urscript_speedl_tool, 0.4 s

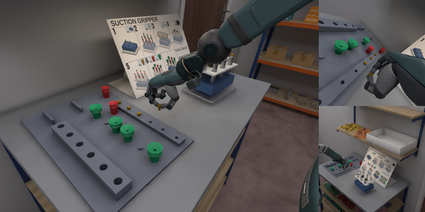R 14 307 473, -5 100 2, -88 -5 47, 1, tips 18 34 106, 19 56 108, 7 44 65. Base. Camera 365, 3 54 84, 100 -5 0

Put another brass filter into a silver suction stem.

speedl(in_tool([-0.200, -0.066, -0.091, 0.00, -0.02, 0.42]), a=5)
rq_move(254)
set_thumb([0.000, 0.000, 0.000])
set_index([0.000, 0.000, 0.000])
set_middle([0.000, 0.001, -0.004])
set_base([0.000, 0.000, 0.000])
